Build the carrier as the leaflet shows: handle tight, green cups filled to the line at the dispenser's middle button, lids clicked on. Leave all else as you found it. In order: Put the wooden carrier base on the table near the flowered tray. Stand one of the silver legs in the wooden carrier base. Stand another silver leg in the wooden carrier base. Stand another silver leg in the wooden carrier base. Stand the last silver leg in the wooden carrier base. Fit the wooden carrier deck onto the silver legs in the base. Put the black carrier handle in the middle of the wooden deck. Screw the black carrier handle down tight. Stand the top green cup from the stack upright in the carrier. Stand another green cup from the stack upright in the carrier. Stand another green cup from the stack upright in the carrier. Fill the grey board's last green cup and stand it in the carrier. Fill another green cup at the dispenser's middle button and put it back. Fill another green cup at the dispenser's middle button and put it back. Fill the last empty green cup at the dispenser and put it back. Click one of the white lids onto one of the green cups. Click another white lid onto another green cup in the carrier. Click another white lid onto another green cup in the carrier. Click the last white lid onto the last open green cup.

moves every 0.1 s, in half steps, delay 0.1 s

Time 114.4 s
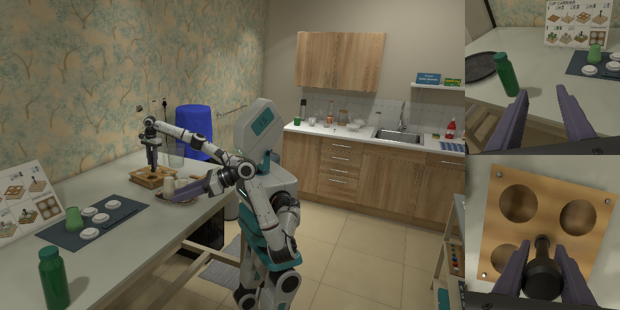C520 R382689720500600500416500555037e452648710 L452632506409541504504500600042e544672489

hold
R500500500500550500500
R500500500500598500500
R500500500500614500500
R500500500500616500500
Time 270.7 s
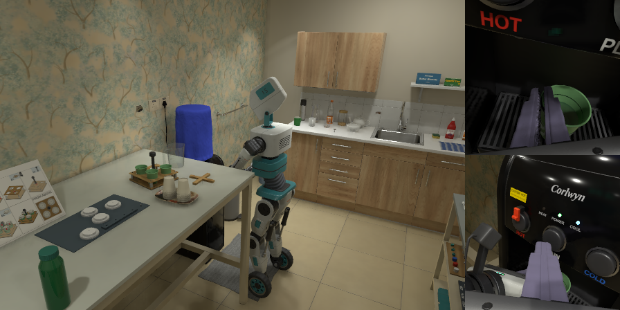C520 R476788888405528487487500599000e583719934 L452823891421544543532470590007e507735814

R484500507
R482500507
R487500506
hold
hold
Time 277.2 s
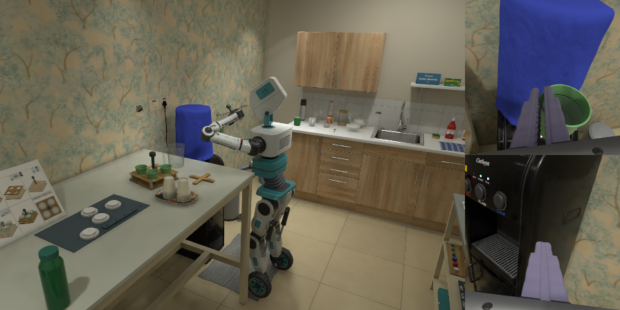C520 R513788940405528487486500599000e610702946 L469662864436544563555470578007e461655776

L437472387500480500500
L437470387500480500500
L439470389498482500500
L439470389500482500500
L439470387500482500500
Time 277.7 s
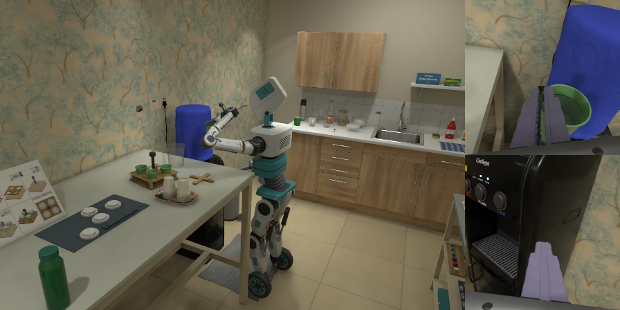C520 R513788940405528487486500599000e610702946 L452654834426544551542470586007e464659747

L439470387500482500500
L439470389500482500500
L439470389500482500500
L441470388500482500500
L441468388500482500500
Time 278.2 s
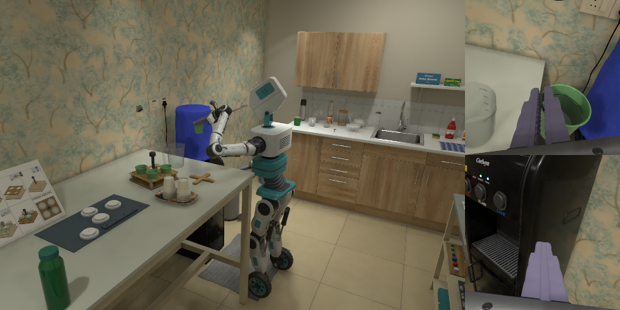C520 R513788940405528487486500599000e610702946 L436645803419544539528470591007e475666725

L441468388500482500500
L441470388500480500500
L441470388500480502500
L443472388500480502500
L442482386500476502500
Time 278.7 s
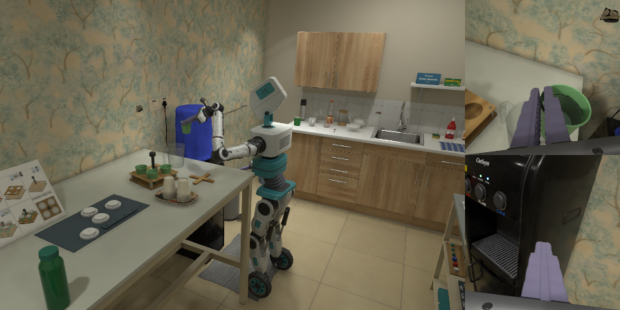C520 R513788940405528487487500599000e610701946 L419637772414545525512470595007e484669715

L442496386500468500500
L443520386500456500500
L447542391500446502500
L454564404500440502500
L466580419500436500500
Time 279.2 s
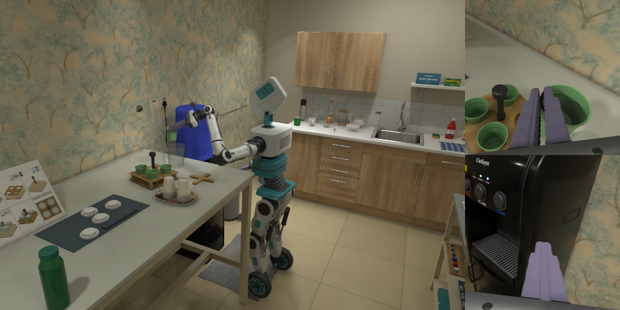C520 R513788940405528487487500599000e610701946 L404642742411544491475470592007e489672711

L475590435498436500500
L483592448498440500500
L489580461500450502500
L493562470500460502500
L497534483500478500500
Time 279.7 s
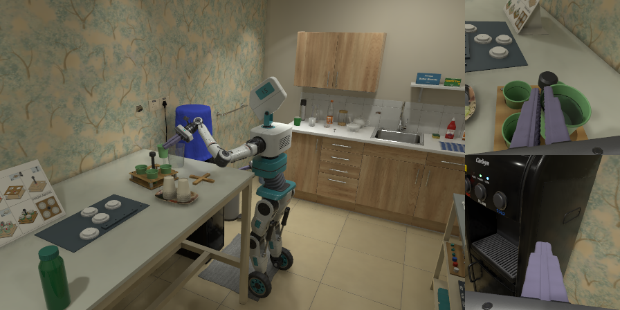C520 R513788940405528487487500599000e610701946 L398665726428544446432471567007e488673712

hold
hold
hold
hold
hold
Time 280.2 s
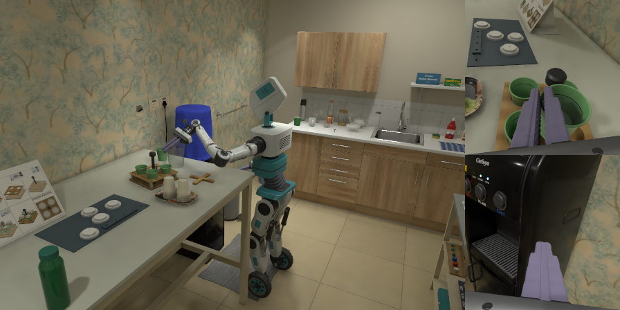C520 R513788940405528487487500599000e610701946 L398668725432544442428471563007e486674713

hold
hold
hold
L482504509500516500500
L464508518500534500500
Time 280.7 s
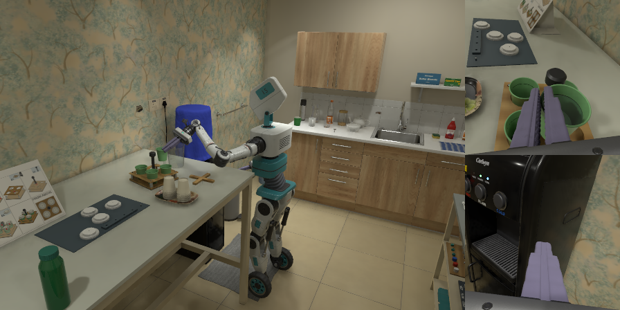C520 R513788940405528487487500599000e610701946 L397668725431544443429471564007e486674713

L453512522502544500500
L451514526502550500500
L455524522500548500500e544502469
L463534516500540500500e541504475
L479540504502524500500e534504480
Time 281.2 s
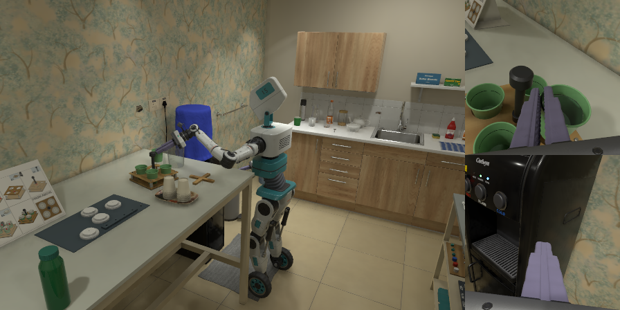C520 R513788940405528487487500599000e610702946 L385673730414545475460471587007e496674706

L495538495502510500500
L501522496
L502508498
hold
hold
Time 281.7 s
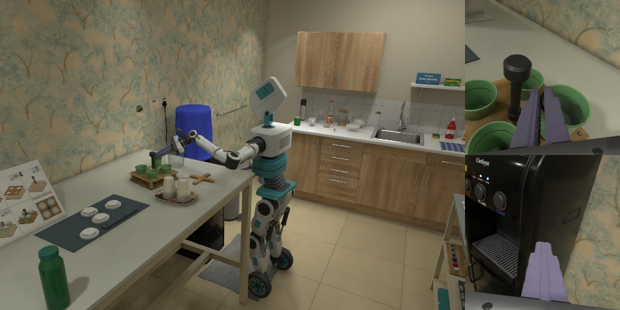C520 R513788940405528487487500599000e610701946 L384679730412545482466470589007e502674703

hold
hold
hold
hold
hold
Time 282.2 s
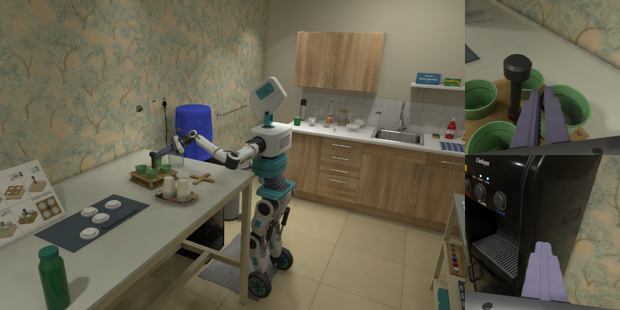C520 R513788940405528487487500599000e610702946 L384679730412545482466470589007e502674703

L487506494
L475516489502500502500
L479528492
L492536497
L500536498
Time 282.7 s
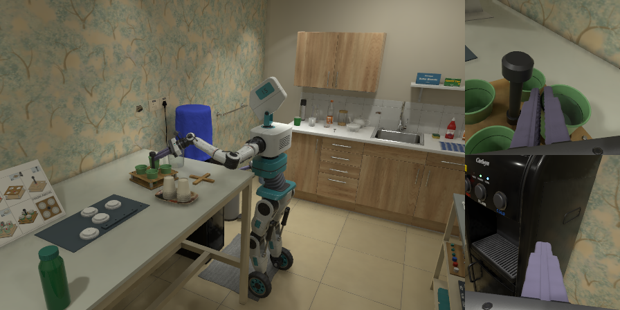C520 R513788940405528487487500599000e610701946 L380683728412544482466469589007e501674703

L502536500
L502530500
L502522500500500500517
L500512500
L500504500
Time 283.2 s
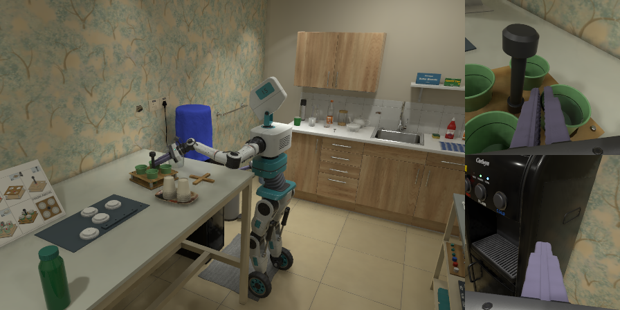C520 R513788940405528487487500599000e610701946 L380691728412544482467470589007e503673702

hold
hold
hold
hold
hold
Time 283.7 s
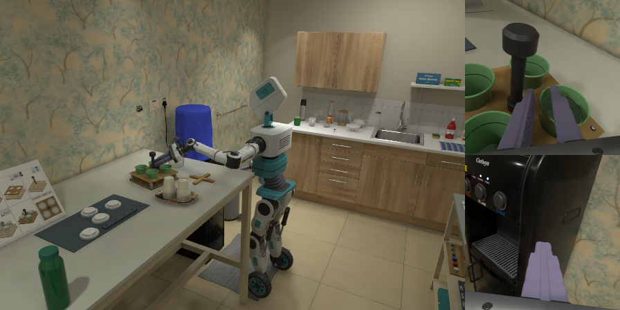C520 R513788940405528487487500599000e610701946 L380691728412544482466470589023e503673702

hold
L505482505
L513464508
L524462500500502500500
L533472486502504500503
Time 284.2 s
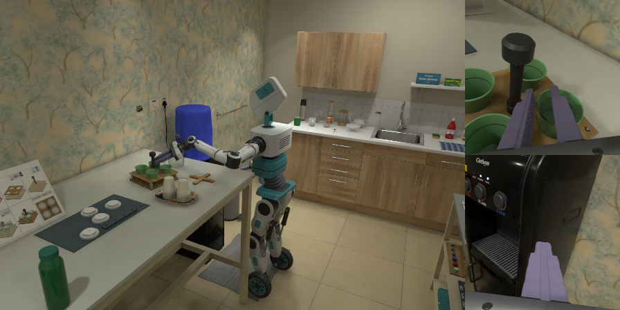C520 R513788940405528487487500599000e610702946 L382687729412544482467470589024e503673702

L547482464502508500500e561504477
L561492446502510498500e584506473
L568498439502510498500e594504476
L565496443502510500500e595502483
L555498453502510500500e579506490
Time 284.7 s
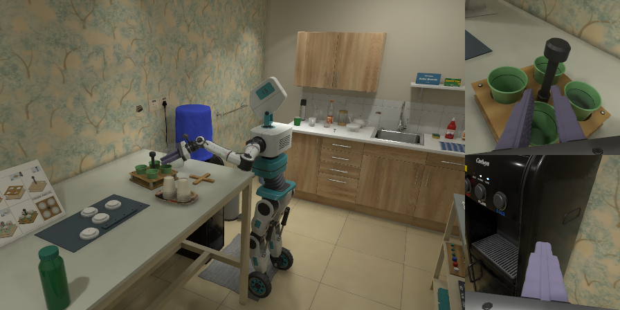C520 R513788940405528487487500599000e610701946 L397683717411544489473468591027e521674696

L541498463502508498500
L522500480
L505500493
hold
hold
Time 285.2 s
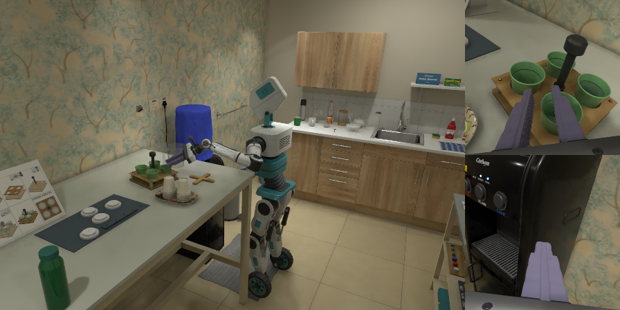C520 R513788940405528487487500599000e610701946 L405683711411545494477467592027e534675695

L492520501
L483540503498500502500
L479544504
L483536505500500500500
L489522502
